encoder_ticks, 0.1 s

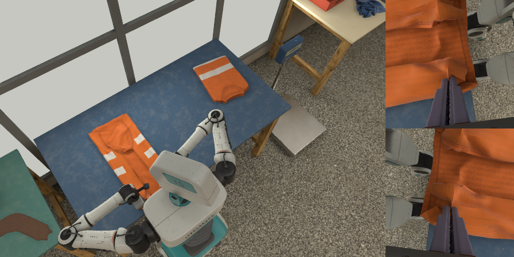R joints 83 37 -99 138 -107 74 14, 262 -63 67, 0 20 -98, 100 -2 0, 3. L joints 69 51 -85 141 -107 81 -2, 267 115 66, -1 -21 -98, -100 2 1, 2. Torso joints 360. Base. Camera -229 217 1684, 37 -32 -87, -62 -79 3
2993,2467,917,3623,833,2888,2213,3,2829,2624,1078,3655,831,2970,2030,2,360,0,0,2048

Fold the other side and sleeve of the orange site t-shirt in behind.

2994,2470,918,3617,837,2886,2204,1,2831,2622,1080,3648,834,2970,2025,0,360,-2,0,2048
